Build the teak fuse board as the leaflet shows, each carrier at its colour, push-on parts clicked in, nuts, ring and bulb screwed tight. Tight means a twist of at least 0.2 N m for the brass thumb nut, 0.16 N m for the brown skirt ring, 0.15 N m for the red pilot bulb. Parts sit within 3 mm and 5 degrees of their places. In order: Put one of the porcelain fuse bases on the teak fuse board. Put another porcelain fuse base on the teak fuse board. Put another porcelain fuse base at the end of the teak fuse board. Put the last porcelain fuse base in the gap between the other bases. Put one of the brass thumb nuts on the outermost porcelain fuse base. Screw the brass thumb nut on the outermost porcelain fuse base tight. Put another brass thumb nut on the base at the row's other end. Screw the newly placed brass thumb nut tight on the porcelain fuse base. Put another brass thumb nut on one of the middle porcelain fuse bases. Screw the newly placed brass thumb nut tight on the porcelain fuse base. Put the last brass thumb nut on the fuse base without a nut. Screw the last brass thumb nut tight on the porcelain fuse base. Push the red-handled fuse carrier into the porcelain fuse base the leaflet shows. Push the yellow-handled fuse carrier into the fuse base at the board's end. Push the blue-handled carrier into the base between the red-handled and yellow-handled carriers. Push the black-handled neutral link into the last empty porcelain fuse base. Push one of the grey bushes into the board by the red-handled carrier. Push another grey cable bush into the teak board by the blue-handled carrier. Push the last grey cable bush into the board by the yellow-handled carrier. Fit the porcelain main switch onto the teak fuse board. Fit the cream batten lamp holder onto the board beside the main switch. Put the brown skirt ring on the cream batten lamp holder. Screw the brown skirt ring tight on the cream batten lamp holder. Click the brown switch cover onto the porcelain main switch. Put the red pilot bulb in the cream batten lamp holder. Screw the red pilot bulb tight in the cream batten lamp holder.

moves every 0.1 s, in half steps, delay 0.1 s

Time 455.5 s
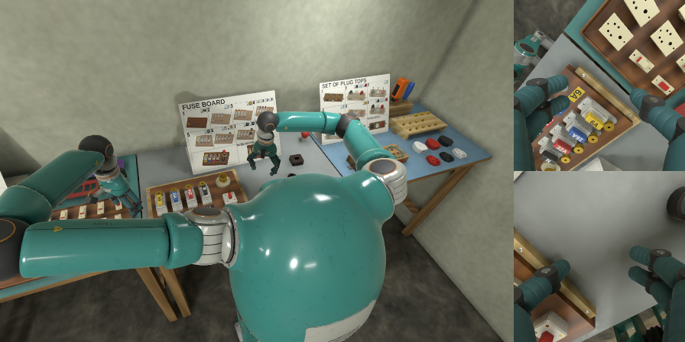C547 R518696431501600501599499485059t500461645i512538646m488538646e588645440 L406676366500600501412500547061t500540645i512461646m488462646e406602292

R609512517498424499500
R601514516498430499500
R582516514498442499500
R562516510498456499500
R538514508500474500500
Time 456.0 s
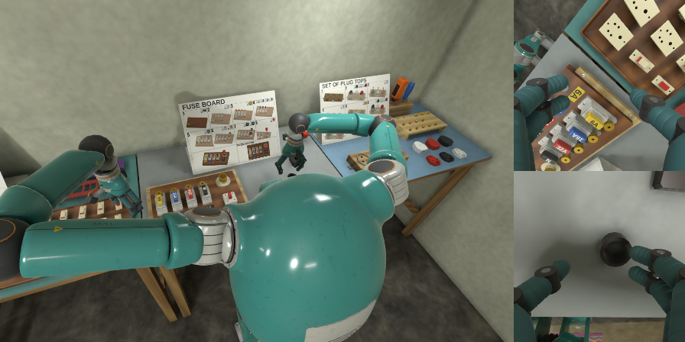C547 R544700436500600500589500545059t500461645i512538646m488538646e617642435 L406676366500600500412499547061t500540645i512461646m488462646e406602292

R520512503500488500500
R508508501
hold
hold
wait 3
R498500499
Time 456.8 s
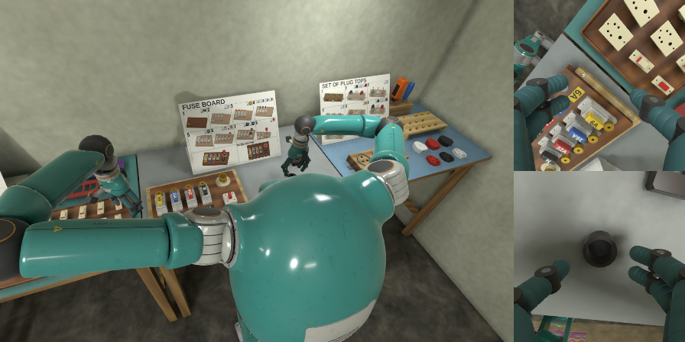C547 R548702436500600500585500553059t500461645i512538646m488538646e623641433 L406677366500600500412500547061t500540645i512461646m488462646e406602292

hold
hold
hold
R500508500500498500500
R501520498
R501532498
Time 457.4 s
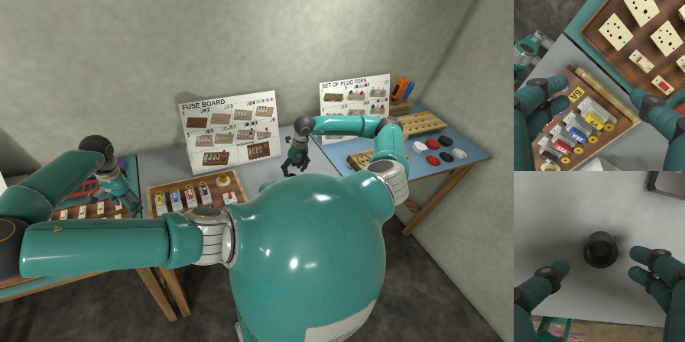C547 R548703436500600500584500554059t500461645i512538646m488538646e623642433 L406677366500600500412500547061t500540645i512461646m488462646e406602292

R502540501
R502540501
R502532501
R501522498
R501514498
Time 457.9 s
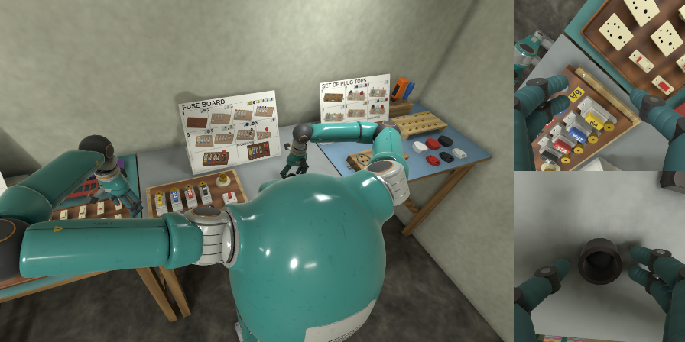C547 R548713436500600500584500554059t500461645i512538646m488538646e623647432 L406677366500600500412500547061t500540645i512461646m488462646e406602292

R500506500
hold
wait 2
Rt500505500i500495500m500495500
R500502500
Ri500495500m500495500
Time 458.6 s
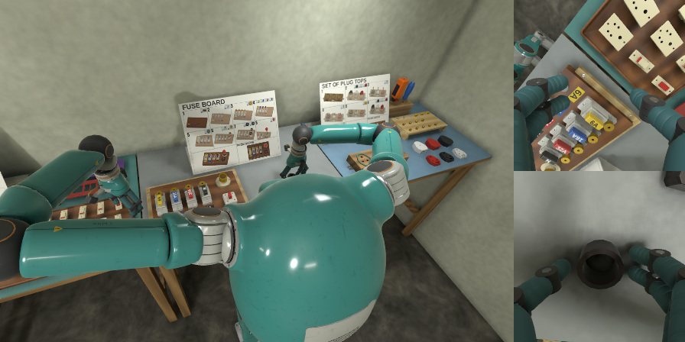C547 R548713436500600500584500554053t500464645i512535646m488535646e623647432 L406677366500600500412500547061t500540645i512461646m488462646e406602292

Rt500505500i500495500m500495500
Ri500495500m500495500
Rt500504500i500495500m500495500
Rt500504500i500495500m500495500
Rt500504500i500495500m500495500
